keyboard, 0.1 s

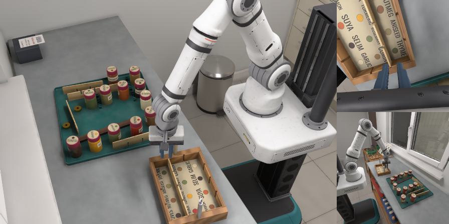R -3 969 750, 0 100 -1, -100 0 -2, 16. Base. Camera 1071, 0 71 70, 100 0 0

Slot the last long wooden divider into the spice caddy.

> a11 r4 w20 e3
